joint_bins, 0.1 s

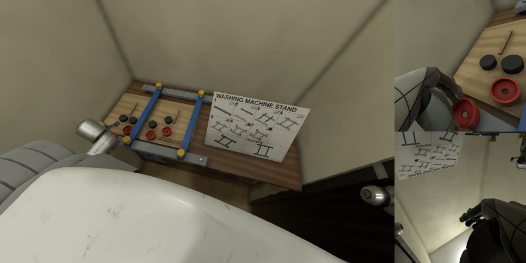R joints -58 13 -18 94 -10 101 -120, 79 -290 192, 44 -35 82, 51 85 9, 104, tips 9 -10 133, 25 112 135, 7 113 135, -11 113 131. L joints -32 35 9 123 2 -78 71, 281 602 64, 0 0 -100, -41 -91 0, 54, tips 13 -16 134, 26 -86 136, 7 -87 136, -11 -47 60. Torso joints 855. Base. Camera 113 28 719, 49 20 -85, 38 -93 0

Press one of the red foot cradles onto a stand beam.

128 128 128 128 128 128 128 255 128 128 128 128 128 128 128 128 128 128 128 128 128 129 129 130 129 126 128 136 128 130 128 128 128 128 128 126 128 128 128 128 128 128 128 128
